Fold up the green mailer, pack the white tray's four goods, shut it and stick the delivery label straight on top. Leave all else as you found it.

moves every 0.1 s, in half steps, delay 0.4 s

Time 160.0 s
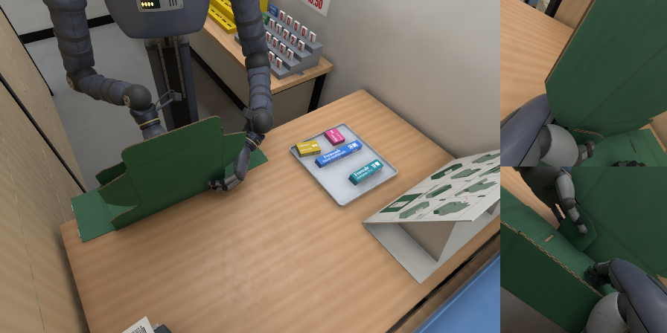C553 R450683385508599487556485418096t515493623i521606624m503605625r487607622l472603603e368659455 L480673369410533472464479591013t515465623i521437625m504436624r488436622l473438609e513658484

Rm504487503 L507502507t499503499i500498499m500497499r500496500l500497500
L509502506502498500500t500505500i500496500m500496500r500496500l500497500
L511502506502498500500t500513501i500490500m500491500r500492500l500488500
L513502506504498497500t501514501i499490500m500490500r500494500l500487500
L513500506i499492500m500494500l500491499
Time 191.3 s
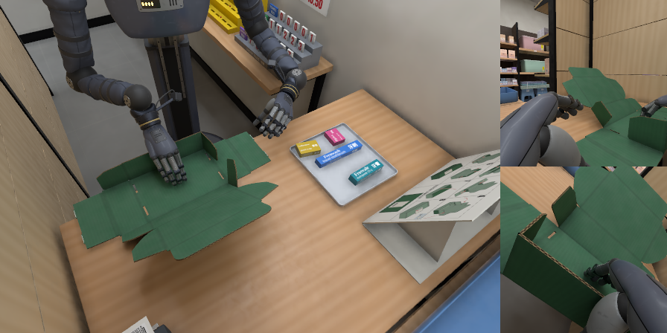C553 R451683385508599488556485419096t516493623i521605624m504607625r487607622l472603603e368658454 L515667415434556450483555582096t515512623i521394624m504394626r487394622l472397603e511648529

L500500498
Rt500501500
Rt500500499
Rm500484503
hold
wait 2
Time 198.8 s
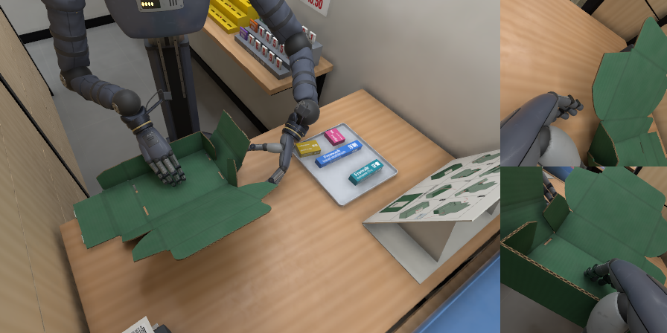C553 R450683385523597496555484418096t516492623i521605624m505607625r487607622l472603603e364658454 L508667372406524477467449580096t515511623i521395624m504395626r487394622l472397603e546640484

L452486492489508518500t499495501i500504501m500504500r500504500e474516492
L460490495490506514500t499497500i500501500r500504500
R497530505 L467492498494506511500m500504499r500504500
L469494499494506511500m500504499r500504500
L473494499494504511500t500494501i500504501m500501500r500504500
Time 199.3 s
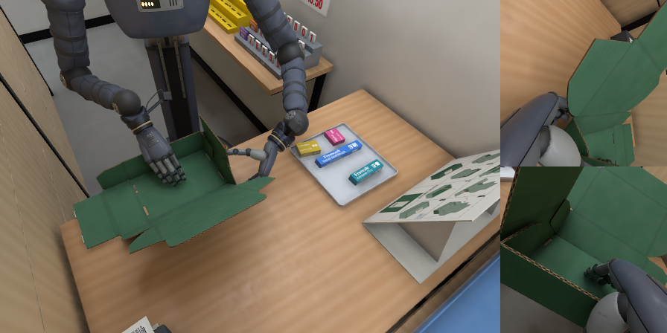C553 R450683385523597496555484418096t516492623i521605624m504607625r487607622l472603603e364658454 L495663368402506483482442579089t516503625i521400625m504398626r487397622l473402606e540644477

L477496498494504511500t500492501i500505501r500501500
L485498497493500507500t500491501i500506501m500501501r500501500l500502501
L489500498492494503500
L489500498492490501500
L491498497494490501500i500501500m500501500
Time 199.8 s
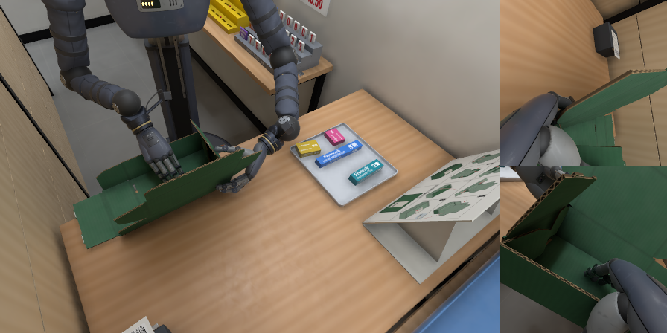C553 R451683385523597496555484418096t516492623i521605624m504606625r487607622l472603603e364657454 L486660369401493488494446584082t515499625i521403626m504401625r487402621l472404606e533648475

L491498497494488501500i500501500
L491500497492488499500t500497500m500501500
L492500499492488499500i500501500r500501500
L494500499492488501500t500497500m500501500
Rt500501500 L491502497492488501500t500497500i500501500m500502500r500501500
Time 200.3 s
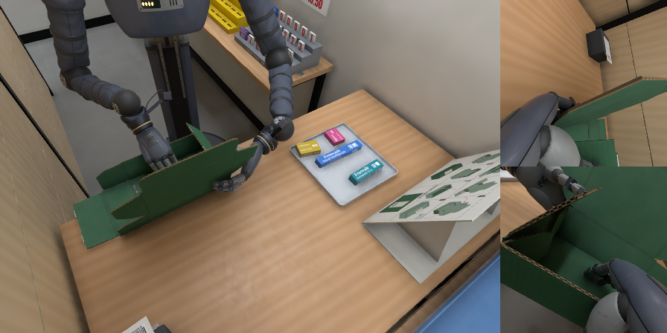C553 R451683385523597496555484418096t516492623i521605624m504606625r487607622l472603603e364657454 L485659368402490481488452587075t515495625i521407626m504403626r487402622l472405607e530650479

L489502498492488499500t500497500i500501500r500501500
Rm498484503 L487508498486488499500t500497500i500501500
L485512497479488496500t499497500i500502500m500501500r500501500
L486520499480490489500t499497500m500502500r500501500
L488524502483490485500t498497500i500502500
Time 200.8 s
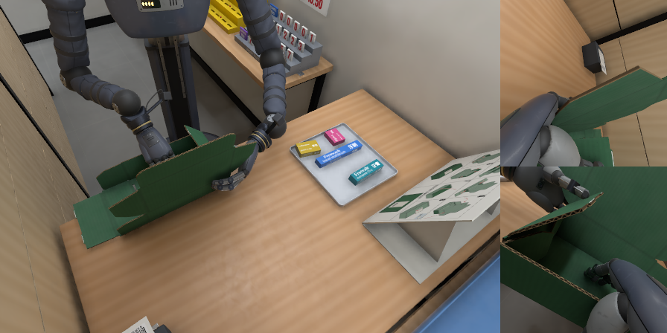C553 R451683385523597496555484418096t516492623i521605624m504606625r487607622l472603603e364657454 L484659368405488472479460589071t516493625i521408626m504405626r487404622l472405607e525653484

Rt499500500 L497522507494490477500t498496500i500503500m500503500r500501500
L508518509505490469500t497495499i500504499m500503499r500502500
L514514508507496468500t497494499i500504499m500504499l500501500
L511512502507504472500t497492499i500505500m500505500r500502500
L509508492508510474500t497490499i500507500m500506500r500502500l500504502
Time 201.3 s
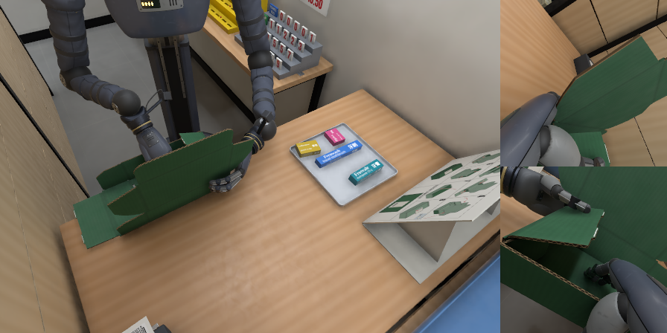C553 R451683385523597496555484418096t516492623i521605624m504606625r487607622l472603603e364657454 L481662368406491466469476592065t518489625i521410626m504407626r487405621l472406607e516657486

Rt501500500 L508508490506512477500t497488498i500508500m500506500r500502500l500506502
L507506493503508485500t497487498i500508499m500506500r500502500
Lt496487497i500508499m500507499r500503500l500502501
Rm499483503 L501506496t496487497i500508499m500507499l500501500
Lt497487497i500509499m500507499r500503500l500500499
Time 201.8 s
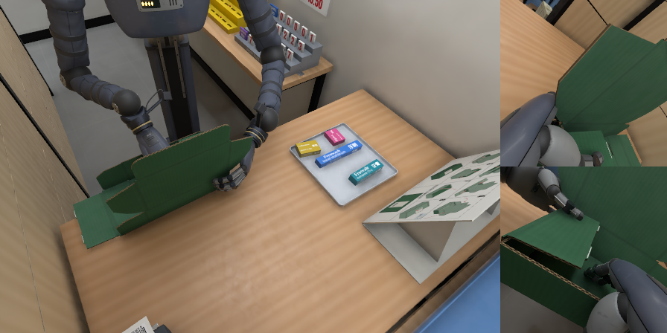C553 R451683385523597496555484418096t515492623i521605624m504607625r487607622l472603603e364657454 L483665370407520469466480592047t520480624i521421626m504416625r487408621l472410609e528652486

Lt497488498i500508499m500506500r500503500l500499500
Lt497489498i500508499m500505500r500503500l500501500
Lt497490497i500509498m500505500r500503500l500502500
Lt497492497m500505499r500503500l500501500
Lt497497499i500505499m500504500
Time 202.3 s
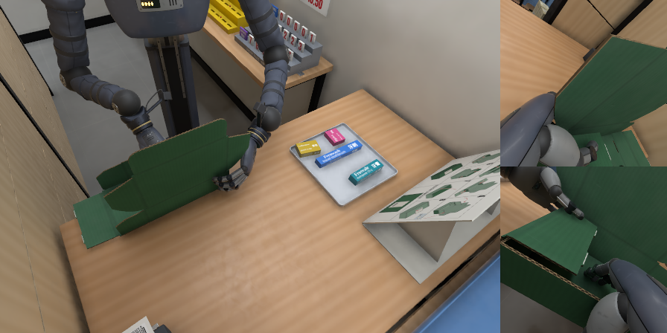C553 R450683385523597496555484418096t516492623i521605624m504607625r487607622l472603603e364657454 L484666370407522470466481592024t520466622i521429625m504425624r488412621l473413609e529651486

Lt497501501i500502500m500502500r500502500l500501500
Rm498483503 Lt497504502i500501501m500500501l499500500
Lt497506503i500500501
Lt497507502i500499500r500501500
Ll501500500
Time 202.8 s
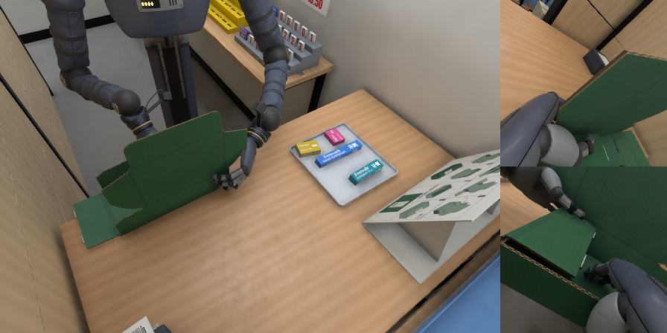C553 R451683385523597496555484418096t516492623i521605624m504606625r487607622l472603603e364657454 L484666369407522470466481592009t519459620i521436624m504433624r488416621l473414609e529651486

Lt497505501
Rm498484503 Lt497505501
hold
Lt497504501
Lt497504501i500499500
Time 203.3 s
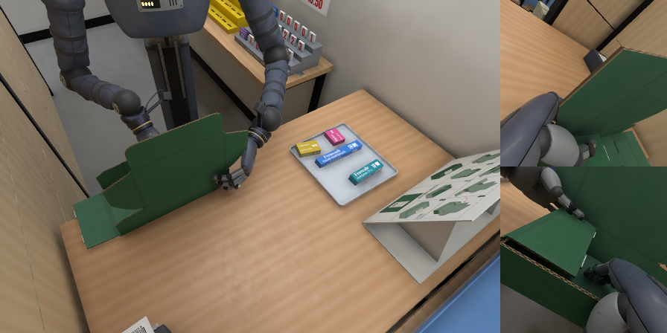C553 R451683385523597496555484418096t516492623i521605624m504606625r487607622l472603603e364657454 L484666369407522470466481592017t518465623i521434625m504432625r488417621l473413609e529651486

hold
Li500500501
hold
hold
hold
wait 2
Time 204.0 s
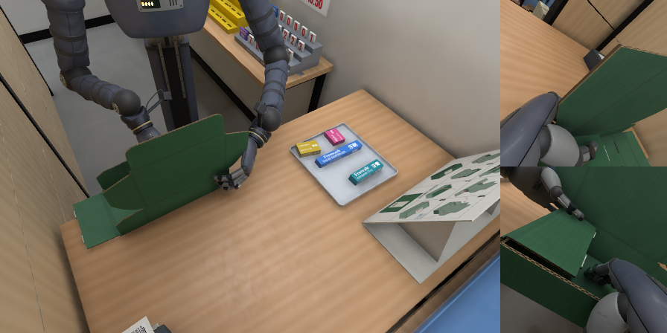C553 R451683385523597496555484418096t516492623i521605624m504606625r487607622l472603603e364657454 L484666369407522470466481592020t518467623i521433626m504432625r488417621l473413609e529651486

hold
Lm500500501
hold
L498504498
hold
Rm498485503
hold
hold
hold
hold
Rm499485503
hold
hold
hold
hold
Rm498485503
hold
Rt501500500
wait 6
Rt499500500
R494514503510500510500
R493472497503504516500
R497428494492506514500t499497501
R513402502482504501500t500496501m500502500
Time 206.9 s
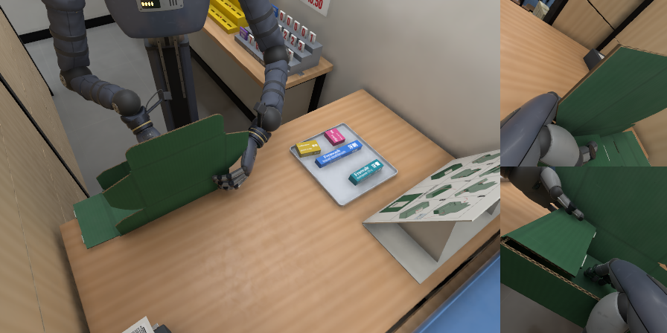C553 R451683385523597496555484418096t516492623i521605624m504606625r487607622l472603603e364657454 L484666369407522470466481592020t518468623i521433626m504431626r488417621l473413609e529651486

R532420519482500491500t500497500m501512498 Lm500500499
R555460535488500488500m502512497e519504503
R560498538496500491500m501508498e514504501
R539520524503498493500
R516530511507498495500
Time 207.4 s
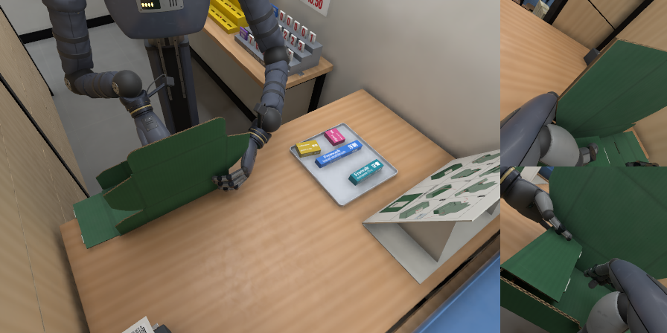C553 R453666386519597485553477419096t515488623i521605624m503599628r487607622l472603603e370659453 L484666369407522470466481592022t518470624i521433626m504431626r488417621l473413609e529651486

R505536505508498497500
R502534502506498497500 L502498502500504498500t498501500i500500499
R500522500504498499500 L509492503497510496500t499506501i500496500m500496501r500501500l499502500
L513490504497514492500t499512501i500491500m500492501r500503500l499504500
L517490505498516490500t500513500i500490500m500491500r500503500l500504500
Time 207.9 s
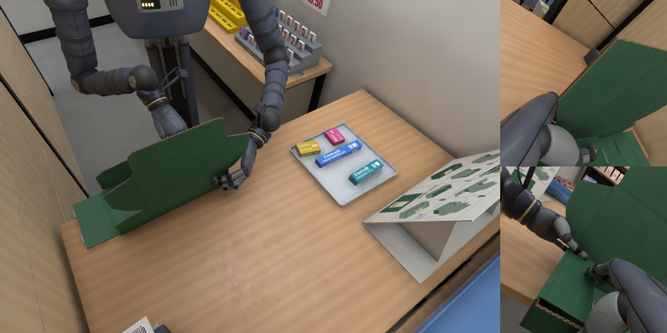C553 R462669392525596486552475419096t515488623i521605624m504607625r488607622l472603603e372659454 L484666369407522471466480592023t516470624i521433626m504431625r488417621l473413609e529652486

L518492507498516490500t500506500i500496500m500497500r500505500l500506500
L518494509496514491500t500509500i500493500m500493500r500497500l500497500
Ri499498501 L518496511496514489500t500507500
L522498512493514485500
L522502512491512483500t500504500i500496500m500497500r500496500l500498500
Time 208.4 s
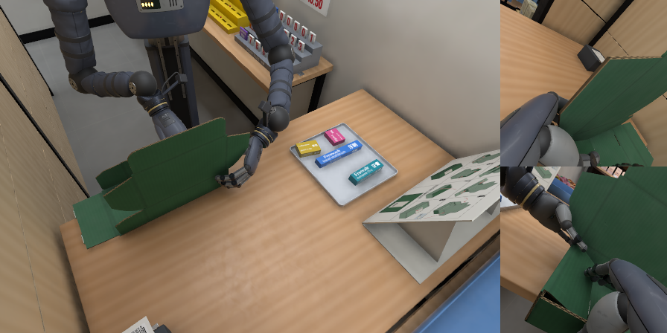C553 R462672392526596488553475419096t515488623i521607624m504607626r488607622l472603603e370659455 L487664371406528481476484596044t515482625i521423625m504423626r488420621l473418609e533649484

L512506510491510483500t500505500i500495500m500495500r500495500l501499500
L503510508489508484500l501499500
L495518505487506486500
R500504500502500502500 L491524506488502488500t500506500i499494500m500494500r500494500l500496499
R500504500504500501500i500497501 L489524504490502490500t500507500i499493500m500493500r500493500l500494498
